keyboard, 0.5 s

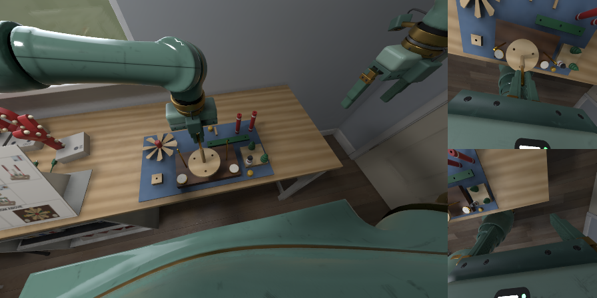R 372 263 310, 0 100 -1, 98 1 21, 110. L -74 354 254, 0 100 -1, 98 0 21, 7. Base. Camera 610, 0 85 52, 100 0 0

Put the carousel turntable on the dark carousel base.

L> d3 f22 w18 x7
